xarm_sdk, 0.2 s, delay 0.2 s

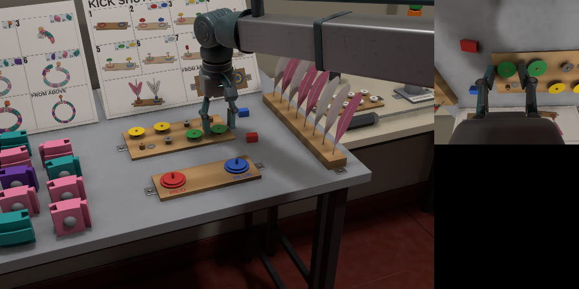R 836 296 32, 0 0 -100, 0 100 0, 47. Base. Camera -84 603 585, 81 -26 -53, -33 -94 -3
arm.set_servo_cartesian([836.4, 296.1, 31.9, -180.0, 0.1, -179.9])
arm.set_gripper_position(416)
base.move(0.0, 0.0, 0.0)

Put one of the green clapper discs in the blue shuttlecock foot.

arm.set_servo_cartesian([836.3, 296.1, 32.2, -180.0, 0.2, -179.9])
arm.set_gripper_position(283)
base.move(-0.1, 0.0, 0.0)
